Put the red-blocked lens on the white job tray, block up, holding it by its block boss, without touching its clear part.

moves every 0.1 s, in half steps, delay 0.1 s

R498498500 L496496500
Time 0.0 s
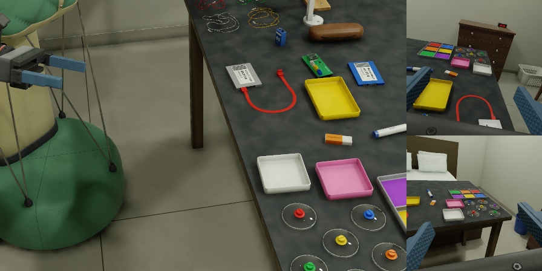C542 R441677488597507478481465408110e324778526 L551687602513511402401504487110e507698775

R506500497502500502500
R523504493503502504500
R546510486505502507500
R571516479509504511500
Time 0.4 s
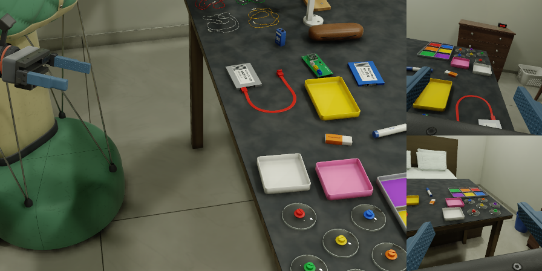C542 R447679486597511477482466408110e329777523 L550687602513511402401504487110e507698775

R586522474512506516500 L498498502
R596524472514508520500
R596526472515508522500e599472466
R596528472517508524494e602470470
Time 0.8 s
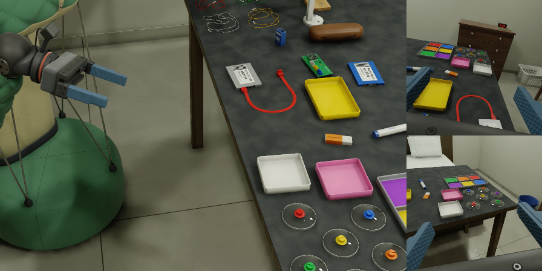C542 R467684480593526474481473405110e347773516 L551687602513511402401504487110e507698776

R596532472517508524500e600468472 L496496500
R594532471517508524485e594464473
R596534472519508525500e597460478
R594534471519508525490e595458481
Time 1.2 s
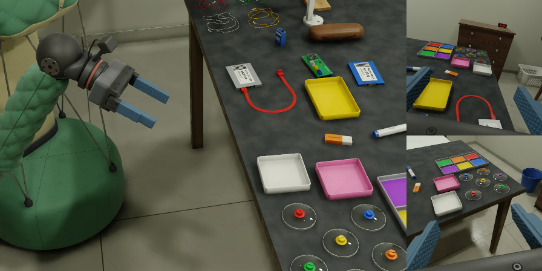C542 R488692474585546474480483404094e367765510 L551687602513511402401504487110e507698776

R594536473519510525500e594456485
R592536473517510524489e583450482
R592538475517508524500e566440468
R592542473517508524490e552428452
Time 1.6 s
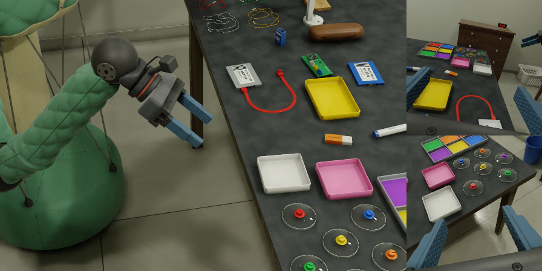C542 R510701468573564476476492403073e384755505 L551687602513511402401504487110e507697776

R588544473515508522500e541424445
R588546473516506520489e549428460
R584552474514506516500
R583554478510504513500e557450493
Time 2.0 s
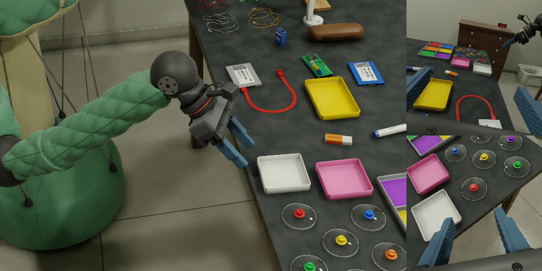C542 R529712463561577481472499404052e395740497 L551687602513511402401504487110e507697776

R579560479505502509500e546454489 L496496501
R567560478502502502500
R548556484
R527542491 L496496500
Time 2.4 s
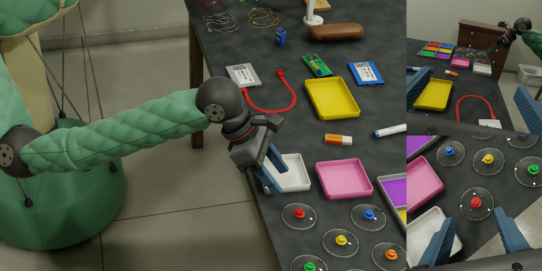C542 R545725458557580482470500404052e402734497 L551687602513511402401504487110e507697776

R511526495
R502510498
hold
R498496500
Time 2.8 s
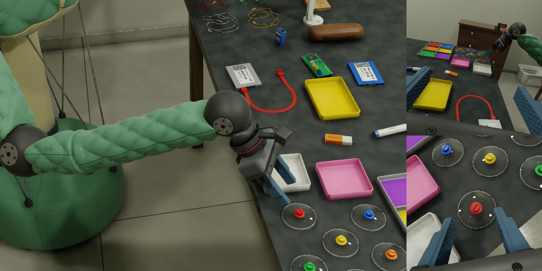C542 R546729458558580482471500404052e403735498 L551687602513511402401504487110e507697776

hold
R504502499
R511508495500500500487
R519520492
R526530489500500500478
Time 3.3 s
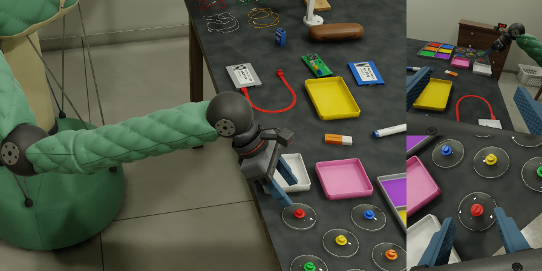C542 R548730457558580482471500404052e404734499 L551687602513511402401504487110e507697776

R525534491
R519530492500500498496
R512522497
R506514499
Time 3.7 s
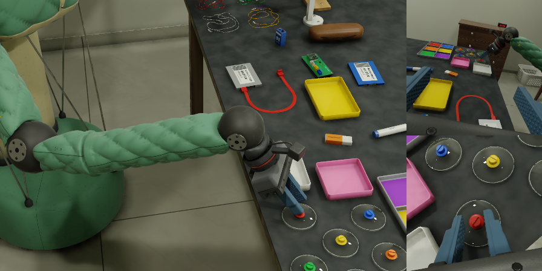C542 R554738455558580482471500404026e407734500 L551687602513511401401504487110e507697776

R502506498e508490499
hold
hold
R498498502500500500484
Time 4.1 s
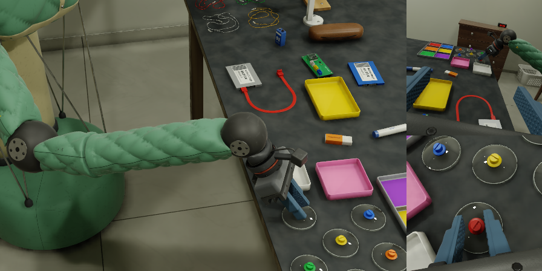C542 R555739455558579482471500404026e407733499 L551687602513511402401504487110e507697776

hold
hold
hold
hold
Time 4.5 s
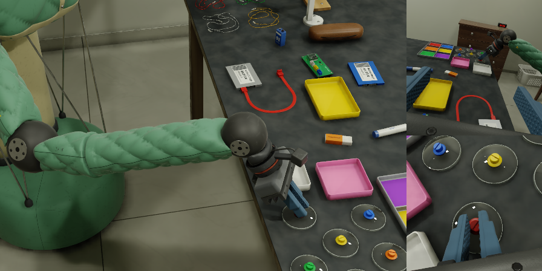C542 R555740455558580482471500404013e407733500 L551687602513511401401504487110e507697776

R498496500500500500496
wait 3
R496496500
hold
R494494499
R494492499
hold
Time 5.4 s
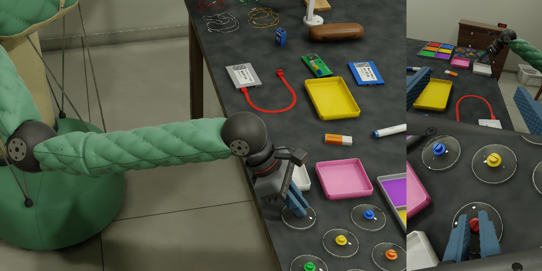C542 R554739455558580482471500404013e407733499 L551687602513511401401504487110e507697776

hold
hold
R498484502
R498470504
R495452511
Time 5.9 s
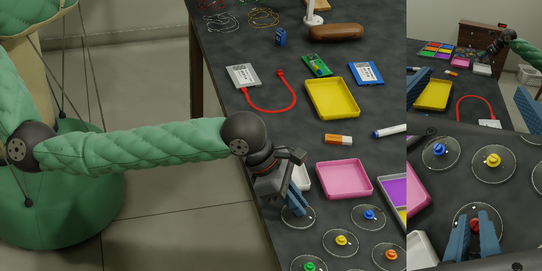C542 R554736455558579482471500404013e407732499 L551687602513511402401504487110e507697776

R493442523500498500500
R488442547500494500500
R485452573500492500500
R483470587502492500500e502520518
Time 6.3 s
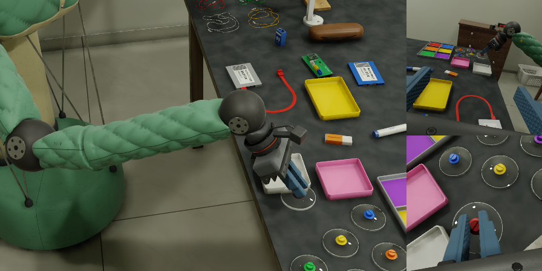C542 R553726463559579483473500404013e406731498 L551687602513511401401504487110e507697776

R483486589502492500500e501526522
R484504581500492500500e497530522
R486520569500494500500
R490528545502496500500
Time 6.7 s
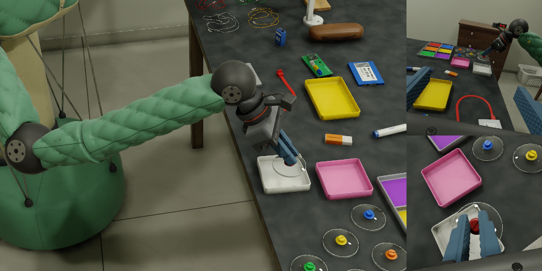C542 R550725481559579486478500402013e404738502 L551687602513511401401504487110e507697776

R495526522
R497516506
hold
hold
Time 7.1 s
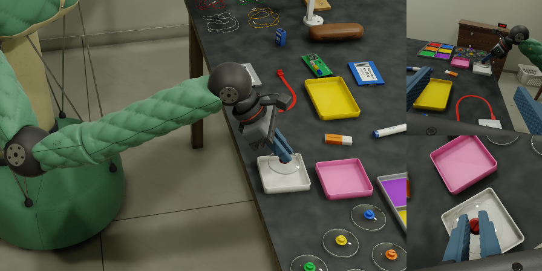C542 R549730485559580488479500402013e403740503 L551687602513511402401504487110e507697776

hold
R496510498
R496524498
R496532498
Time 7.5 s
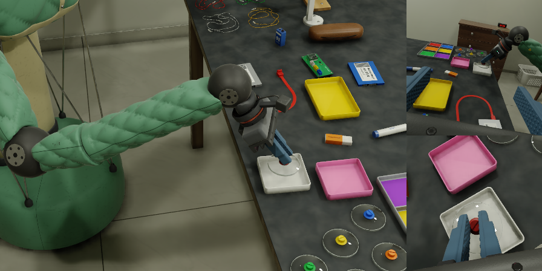C542 R549733485559580488479500402013e402741503 L551687602513511401401504487110e507697776

R498528498
R498520500
R496510500
R496502500
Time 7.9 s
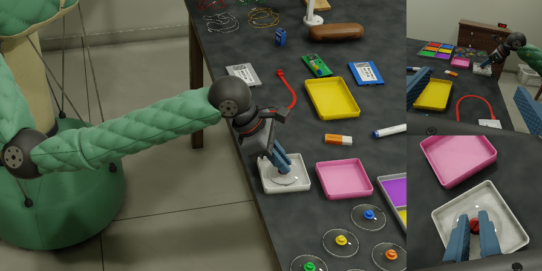C542 R549738485559580488479500402013e401743504 L551687602513511402401504487110e507697776

hold
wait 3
R500496500
hold
hold
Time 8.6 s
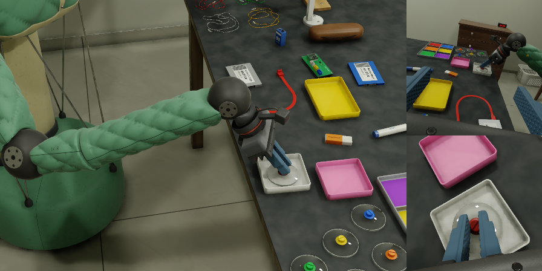C542 R549738485559580488479500402013e401743504 L551687602513511401401504487110e507697776

hold
R498498500500500500521
hold
hold
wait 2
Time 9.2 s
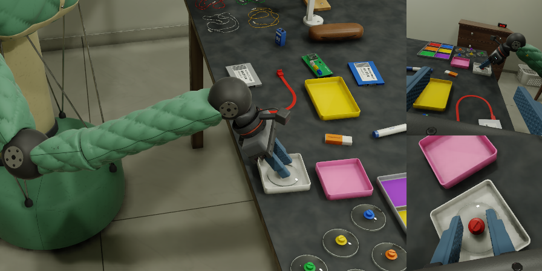C542 R549738485559580488479500402034e401743504 L551687602513511402401504487110e507697776

hold
R494488501
R490476503e507498505
R481460504500500498511
R471444505
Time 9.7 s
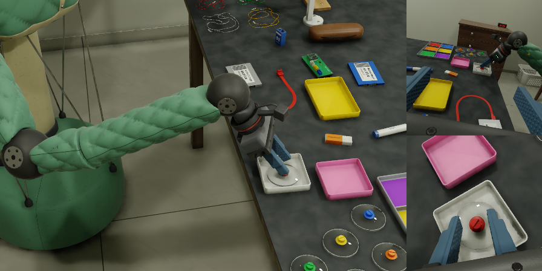C542 R547734485559579488479501402034e401743503 L551687602513511401401504487110e507697776

R461428505500500500540
R455418507500500502537
R452422510500500500540e500484486
R454426511500500500528e499488490
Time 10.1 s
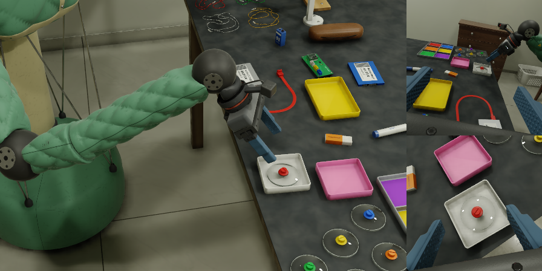C542 R539718487560579488479500402103e398740499 L551687602513511401401504487110e507697776

R461442507e501488490
R471458503
R482472502
R492486501
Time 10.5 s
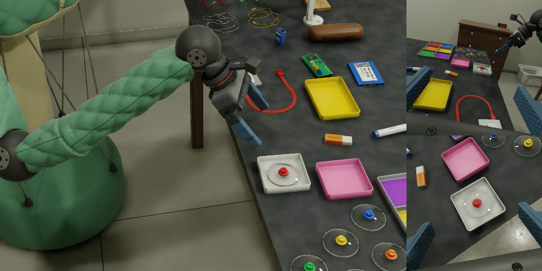C542 R533709488559580487479500402110e397738496 L551687602513511402401504487110e507697776

hold
hold
hold
hold
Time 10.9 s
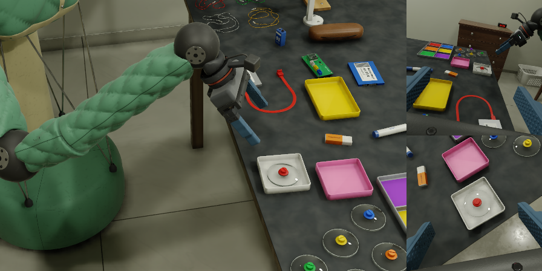C542 R533709488559580488479500402110e397738496 L551687602513511401401504487110e507697776

hold
hold
hold
hold
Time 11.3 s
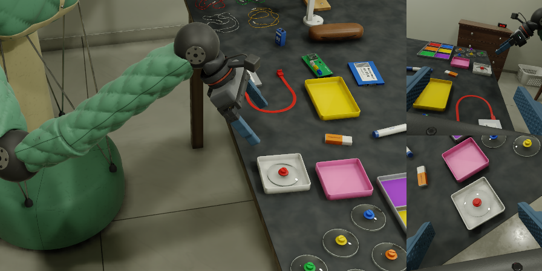C542 R533709488559580488479500402110e397738496 L551687602513511401401504487110e507697776

done
